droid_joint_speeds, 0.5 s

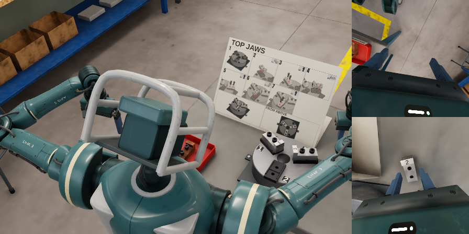R joints 100 40 -119 46 -69 79 -9, 597 -419 54, 1 0 -100, 20 -98 1, 46. L joints 118 86 -101 126 -78 103 -138, 318 358 154, -1 0 -100, 0 100 0, 110. Torso joints 300. Base. Camera -411 -312 1054, 64 34 -68, 39 -92 -9

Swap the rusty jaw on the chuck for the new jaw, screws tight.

[-0.14, -0.04, 0.02, -0.09, 0.02, -0.08, -0.04, 0.58, 0.00, 0.00, 0.00, 0.00, 0.00, 0.00, 0.00, 0.00, 0.000, 0.000, 0.000, 0.000]
